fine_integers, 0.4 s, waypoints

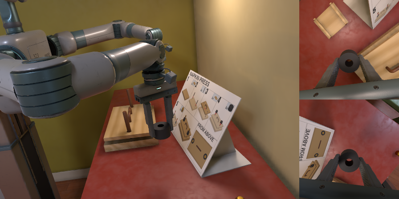R 567 -282 187, 0 -1 -100, -91 -40 0, 57. L 602 244 174, 0 0 -100, -51 -86 0, 57. Base. Camera 557 -965 565, -2 93 -36, 99 -3 -14
56744,-28206,18745,26290,-17116,64,5700,60219,24351,17350,-30289,8235,53,5687,0,0,0

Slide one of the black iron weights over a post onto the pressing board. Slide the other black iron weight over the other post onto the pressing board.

48785,-13821,20487,27156,-15685,23,4685,52576,24558,20217,-31024,4690,28,4659,7,-13,-2
